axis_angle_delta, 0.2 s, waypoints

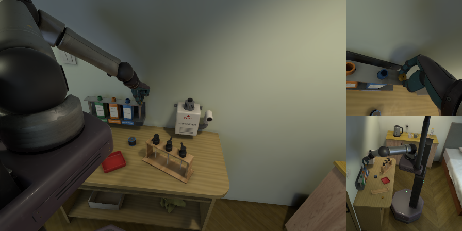R 601 102 202, 7 0 -100, 100 -6 7, 11, tips 3 32 122, 25 55 124, 10 62 125, -10 43 56, -22 42 51. Base. Camera -127 -327 676, 79 25 -55, 35 -93 8

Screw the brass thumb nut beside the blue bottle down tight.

position: 0.0 -0.3 0.0; rotation: -0.02 0.00 -1.00 19.4; gripper: 0.1; thumb: 2.7 3.4 -1.6; index: -0.4 -1.3 -0.6; middle: -0.5 -2.1 -1.1; ring: 0.0 0.0 0.0; little: 0.0 0.0 0.0
base: 0.0 0.0 0.0
